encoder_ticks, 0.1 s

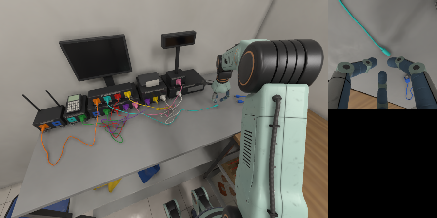R joints 30 28 83 -5 52 46, 475 -325 82, 3 -20 -98, 30 -93 20, 23, tips 0 -20 146, 17 10 147, -17 10 146. Torso joints 153. Base. Head -21 47. Camera 57 182 603, 64 -24 -73, -35 -94 0
2391,2362,2997,1993,2639,2568,23,0,-20,146,17,10,147,-17,10,146,153,0,0,2048,1813,2583

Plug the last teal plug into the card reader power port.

2406,2383,3006,1994,2600,2605,24,0,-19,146,17,10,146,-17,10,147,153,0,0,2048,1814,2583
